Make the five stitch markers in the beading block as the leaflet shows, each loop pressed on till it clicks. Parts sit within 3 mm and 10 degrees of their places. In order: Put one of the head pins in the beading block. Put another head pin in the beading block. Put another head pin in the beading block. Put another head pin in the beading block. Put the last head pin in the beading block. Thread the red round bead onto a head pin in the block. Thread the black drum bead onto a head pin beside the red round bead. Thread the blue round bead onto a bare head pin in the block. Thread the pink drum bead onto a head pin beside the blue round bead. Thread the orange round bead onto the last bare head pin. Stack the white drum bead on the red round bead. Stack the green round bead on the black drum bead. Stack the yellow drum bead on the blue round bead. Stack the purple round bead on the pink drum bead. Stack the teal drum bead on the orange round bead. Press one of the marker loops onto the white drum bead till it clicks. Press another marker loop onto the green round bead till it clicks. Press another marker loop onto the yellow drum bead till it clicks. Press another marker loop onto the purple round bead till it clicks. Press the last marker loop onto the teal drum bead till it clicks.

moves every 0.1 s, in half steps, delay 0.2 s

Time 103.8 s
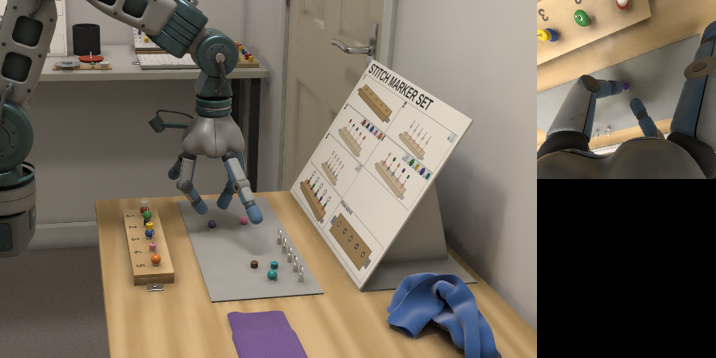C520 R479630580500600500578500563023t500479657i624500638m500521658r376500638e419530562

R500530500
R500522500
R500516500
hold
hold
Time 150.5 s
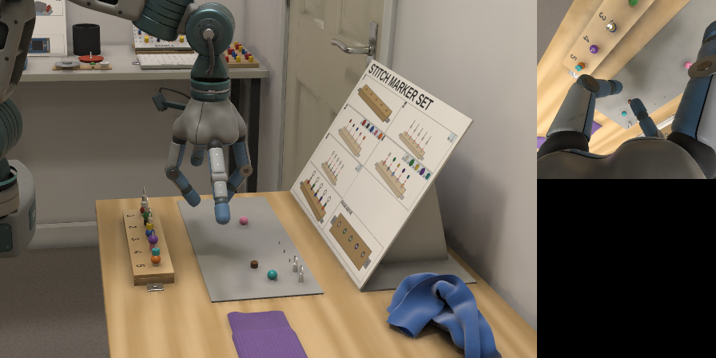C520 R485616549499600501597500524025t500478657i624500638m500522657r376500638e416531551

R597528472
R591534475
R582536478
R562532483
R541528489e537534495
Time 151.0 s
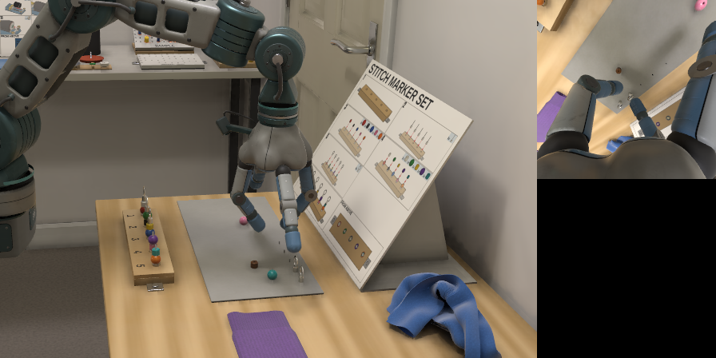C520 R510624542499600501597501524023t500479657i624500638m500521657r376500638e440542550

R522516495
hold
hold
hold
R499516498
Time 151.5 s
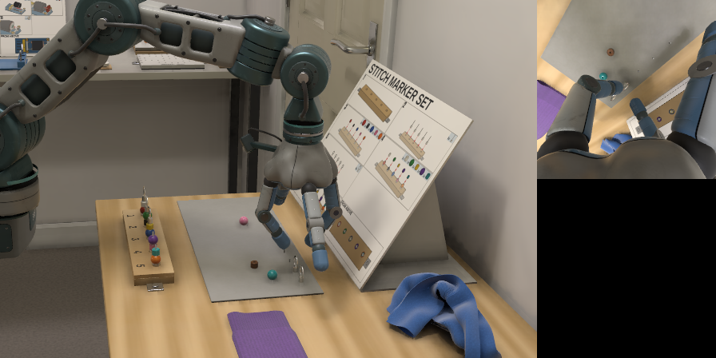C520 R515627541500600500597500524023t500479657i624500638m500521657r376500638e445547550

R499530498
R500534500
R500530500
R498524501
R500516500
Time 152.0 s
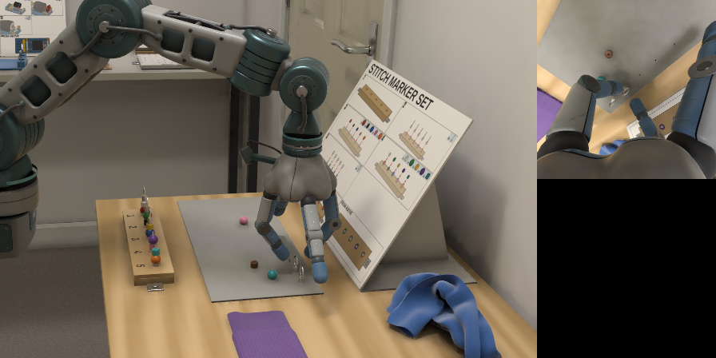C520 R515634541500600500597500524023t500479657i624500638m500521657r376500638e446548550

R500508500
hold
hold
hold
Rt500512500i502500498m500493500r498500498
hold
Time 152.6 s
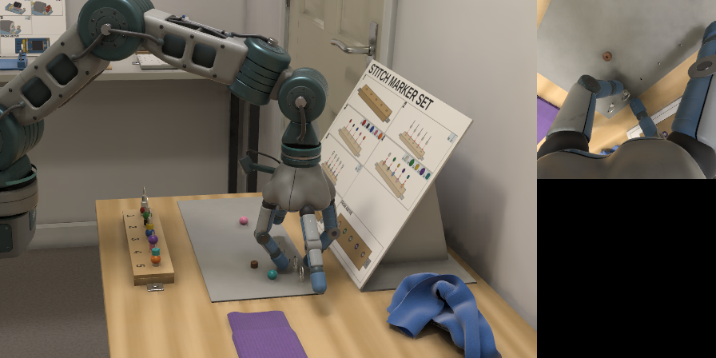C520 R515636541500600500597500524023t500479657i624500638m500521657r376500638e447549549

Rt500511499m500493500
Rm500493500
Rm500492499
Rm500494499
hold
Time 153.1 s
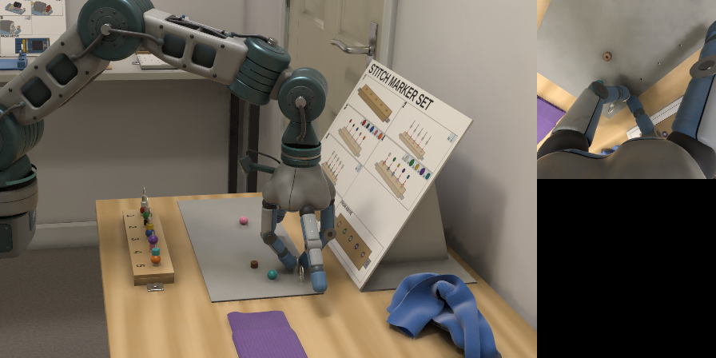C520 R515636541500600500597500524000t500492657i626500636m500511657r374500636e447549549

hold
hold
R496486500
R487474501
R465470504
R440470506
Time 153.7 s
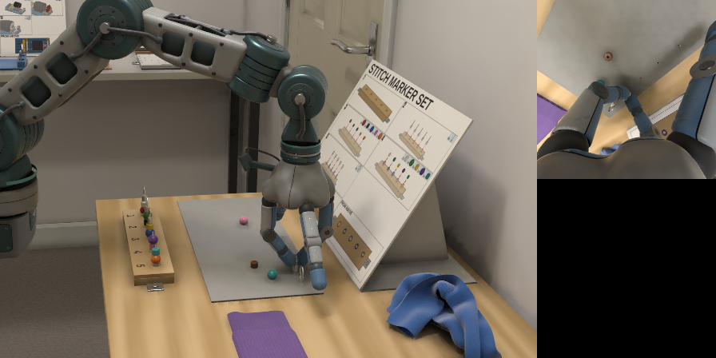C520 R514633541500600500597500524000t500492657i626500636m500508657r374500636e445547549

R417468509
R402468509
R395470509
R394472510
R394476512
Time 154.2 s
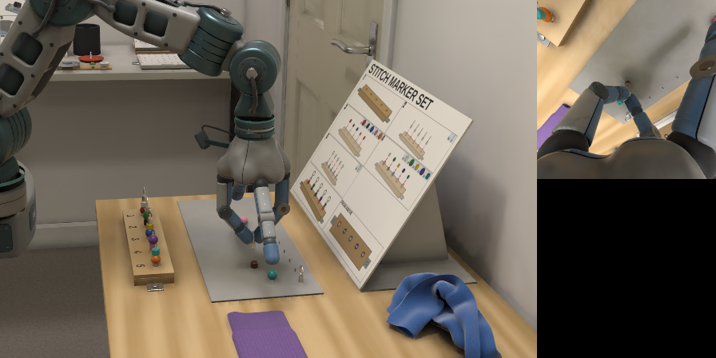C520 R492625543501600500597499524000t500492657i626500636m500508657r374500636e424535549

R394480512
R398484510e406480492
R406490509e414486491
R426502505
R450510506
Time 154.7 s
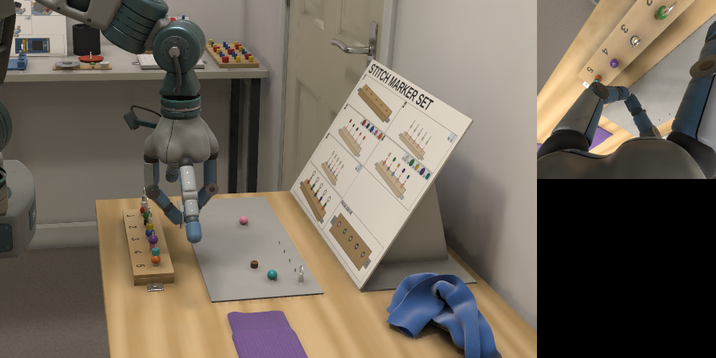C520 R465621545501600500597499524000t500492657i626500636m500508657r374500636e398528548

R476508504
hold
R500500500
hold
hold
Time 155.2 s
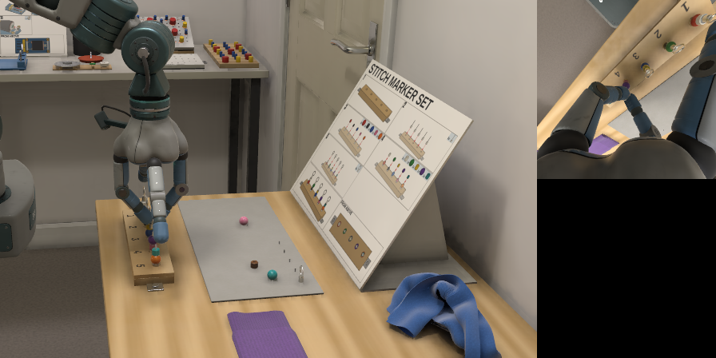C520 R459622546500600500597500524000t500492657i626500636m500508657r374500636e392527548

hold
R502504499
R502508499
R502510499
R500510500
R498508501
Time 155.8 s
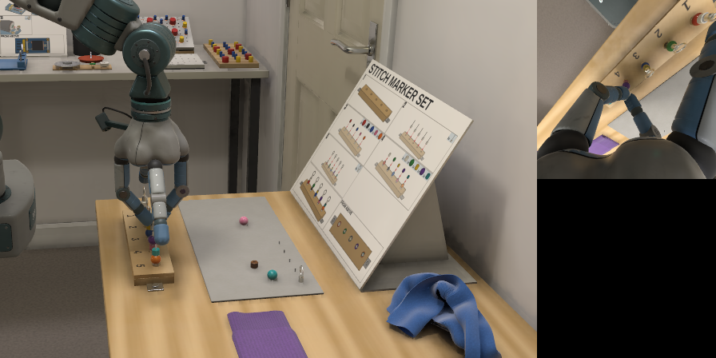C520 R459623546500600500597500524000t500492657i626500636m500508657r374500636e394527548

R500508500
R500506500
R500506500
hold
Rt500499500
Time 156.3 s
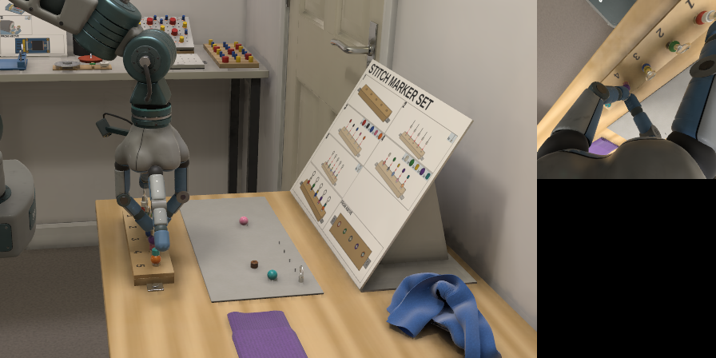C520 R459625546500600500597500524000t500492657i626500636m500508657r374500636e394527548

Rm500499499
Rt500498501
hold
Rt500504499m500494496
Rt500507497m500495497
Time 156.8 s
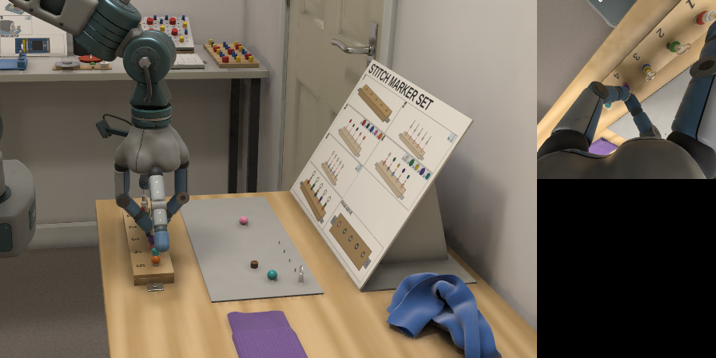C520 R459625546500600500597500524000t500492657i626500636m500507656r374500636e394527548

Rt500510495m500495496
Rt500510494m500494495
Rt500510494m500491494
Rt500507494m500487492
Rt500506495m500486492
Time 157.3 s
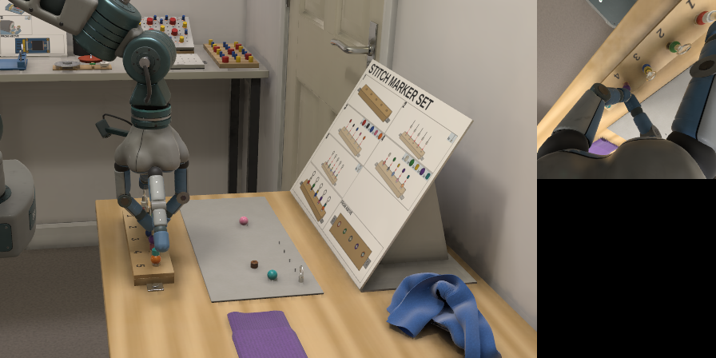C520 R459625546500600500597500524000t500497654i626500636m500507655r374500636e394527548

Rt500504495m500487492
hold
hold
hold
Rt500501503m500498500
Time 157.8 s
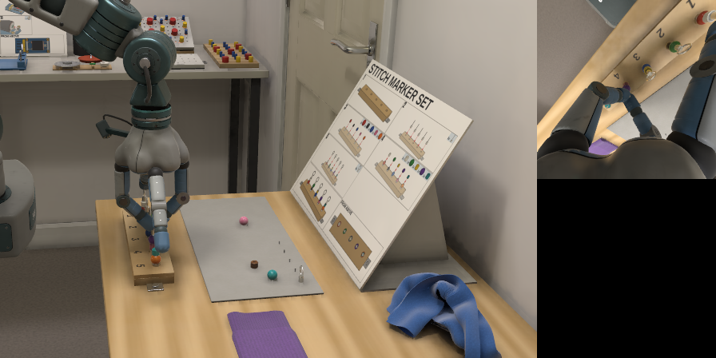C520 R459625546500600500597500524000t500495653i626500636m500505653r374500636e394527548

Rt500503503m500497500
Rt500505502m500496500
R500504500t500503501m500493497
R500510500t500501500m500489494
R500516500t500499498m500488493
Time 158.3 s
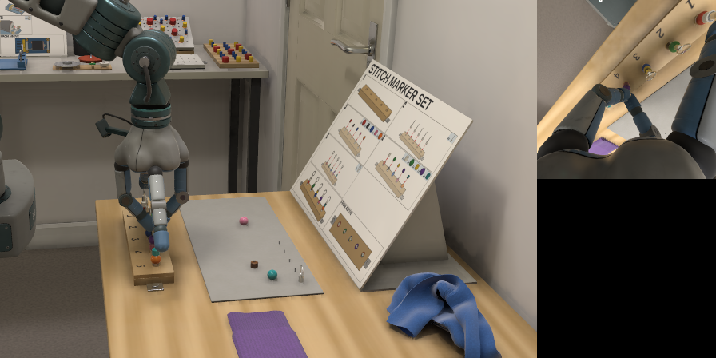C520 R459625546500600500597500524000t500497657i626500636m500507656r374500636e394527548

R500520500
R500520500
Rm500499498
R500508500t500502498m500499498
R500500500t500504497m500500498
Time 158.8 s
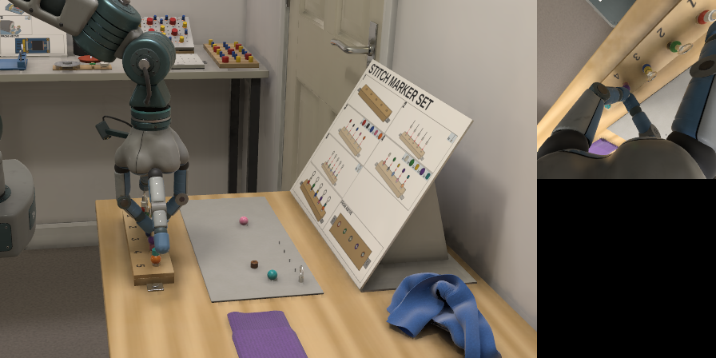C520 R459626546501600500597499524000t500494656i626500636m500504654r374500636e395527548

Rm500498497
Rt500504498m500496497
Rt500504498m500494497
R500498500
Rt500499500m500499500
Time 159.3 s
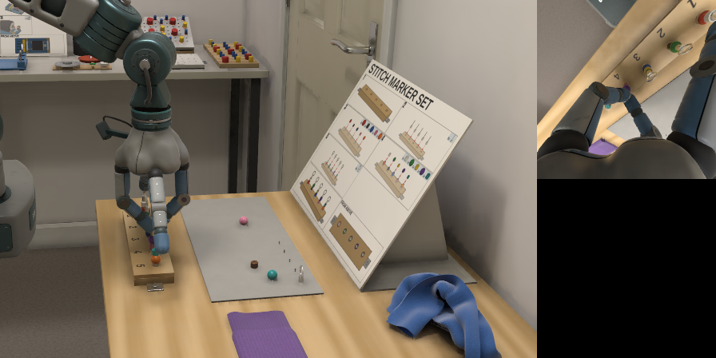C520 R459626546500600500597500524000t500495654i626500636m500506653r374500636e395527548

Rt500499500m500501500
R500498500t500497500m500504500
Rt500495500m500506500
R500496500t500492500m500508500
R500486500t500487502i499500501m500512502r501500501
R502474499i498500502m500510503
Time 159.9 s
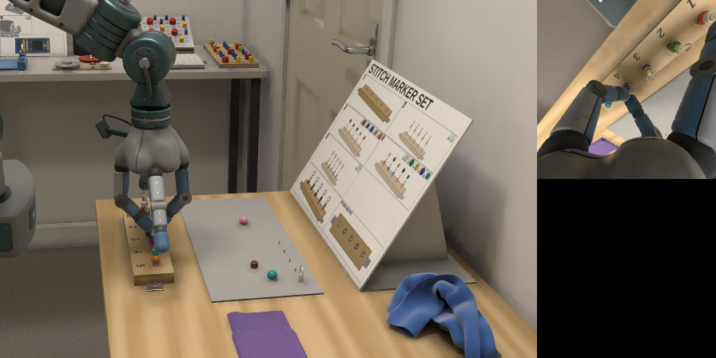C520 R459625546500600500597500524002t500490654i626500636m500511654r374500636e394527548

R514464496t500492502m500507503r502500502
R530462494
R560474488t500499501m500502501
R585492481
R598508476
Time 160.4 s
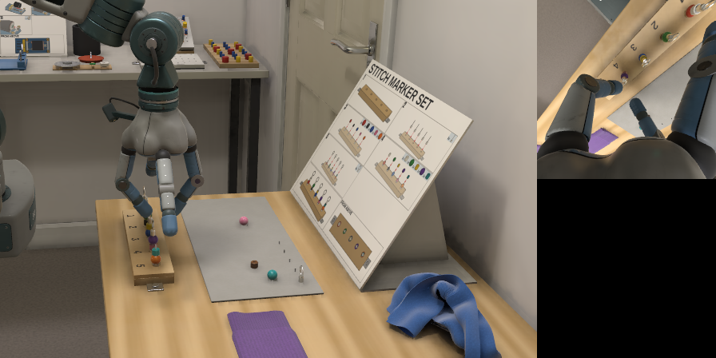C520 R465617544500600500597499524024t500478657i625500638m500521657r376500638e398527548

R600514475
R599516478
R599518478t500501500m500499500
R599520478
R597522479e588550493
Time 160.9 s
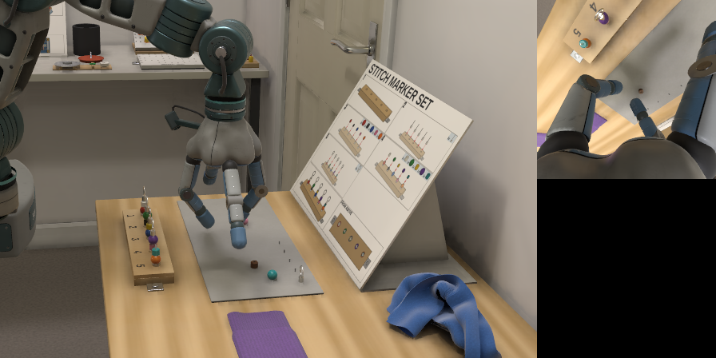C520 R492620538499600501597500524024t500479657i624500638m500521657r376500638e423534547

R593524478e584554493
R585524480e576554496
R567522485
R546518491
R524508494
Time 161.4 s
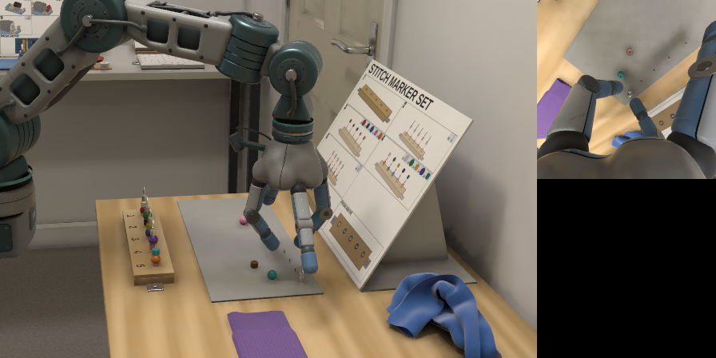C520 R514626533499600501597501524022t500479657i624500638m500521657r376500638e445548546

hold
R500500500
hold
R500502500
R500516500
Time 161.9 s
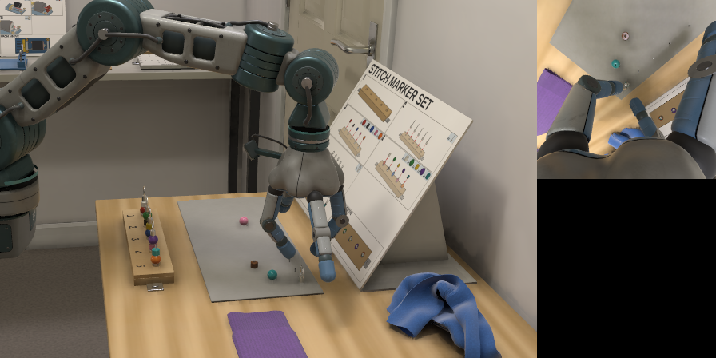C520 R517627532500600500597500524022t500479657i624500638m500521657r376500638e447550546

R500530500
R500534500
R500530500
R500522500
R500516500
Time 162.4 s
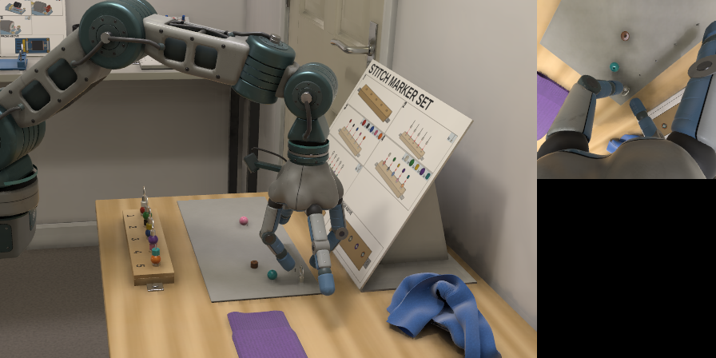C520 R517634532500600500597500524022t500479657i624500638m500521657r376500638e448551546

R499508498
hold
R500500500
hold
Rt500511499i502500498m500493500r498500498
Rt500512499
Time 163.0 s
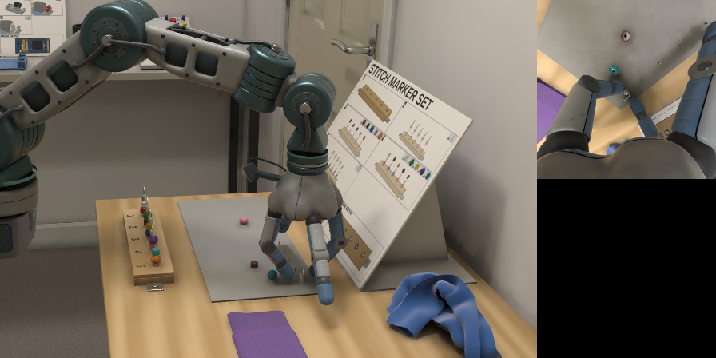C520 R517636532500600500597500524022t500479657i624500638m500521657r376500638e449552546

Rt500511499m500493500
Rm500493500
Rm500493499
hold
hold
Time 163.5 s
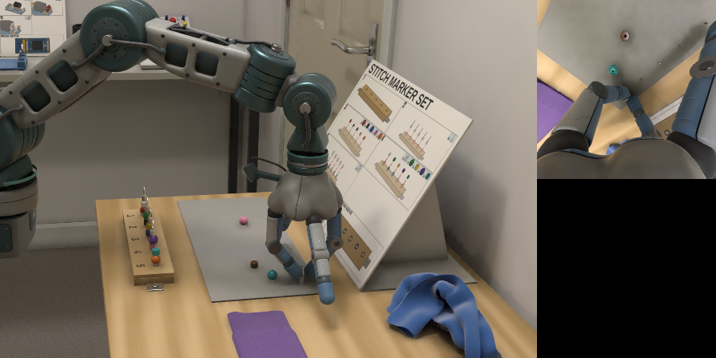C520 R517636532500600500597500524000t500492656i626500636m500511657r374500636e449552546

hold
hold
hold
R496488500
R487474501
R464468502
